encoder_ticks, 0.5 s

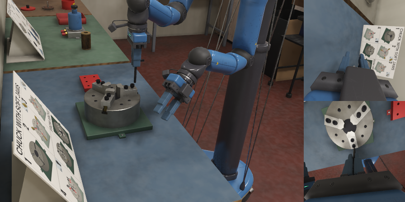R joints -44 43 71 0 -114 -136, 500 183 229, 0 0 -100, 0 -100 0, 7. L joints 30 -9 119 0 -60 69, 480 449 166, 66 39 -64, 70 -1 72, 30. Torso joints 783. Base. Camera 791 1251 685, -28 -83 -49, -96 29 6
1553,2537,2857,2047,749,497,7,2393,1948,3404,2049,1363,2832,30,783,0,0,2048

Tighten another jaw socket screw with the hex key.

1561,2548,2829,2049,767,678,0,2393,1948,3404,2049,1363,2832,30,783,0,0,2048
